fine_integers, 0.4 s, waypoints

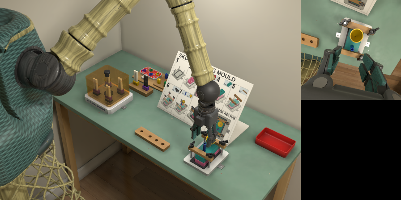R 369 -687 152, 1 0 -100, -21 -98 0, 60. Base. Camera -764 -1054 1230, 70 38 -60, 47 -88 0
36860,-68730,15230,31205,-3359,152,5979,0,0,0

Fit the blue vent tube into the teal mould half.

36818,-68724,20126,31199,-3184,102,5925,-15,1,-6
